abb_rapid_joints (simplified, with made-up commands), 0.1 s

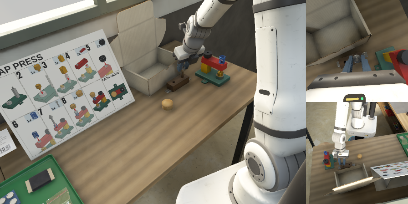R joints 6 18 117 14 21 156, 597 -39 81, 41 4 -91, 10 -100 0, 24. Torso joints 424. Camera -126 335 593, 72 -23 -65, -36 -93 -7
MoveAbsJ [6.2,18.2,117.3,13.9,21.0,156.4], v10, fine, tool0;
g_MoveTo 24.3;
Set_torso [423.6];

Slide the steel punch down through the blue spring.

MoveAbsJ [6.2,16.5,116.2,12.5,23.8,157.9], v80, fine, tool0;
g_MoveTo 13.6;
